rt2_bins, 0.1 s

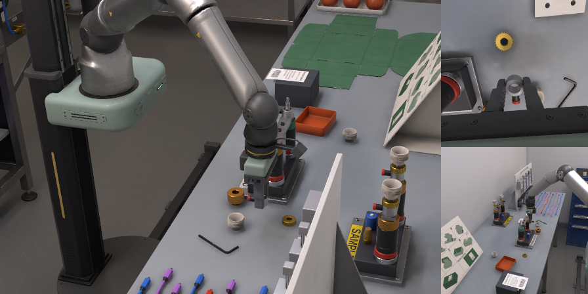R 565 -321 65, 0 0 -100, 0 -100 0, 27. Base. Camera 940 -1644 999, -29 82 -50, 95 31 -4

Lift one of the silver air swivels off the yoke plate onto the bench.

0 128 128 121 128 128 128 255 128 128 128
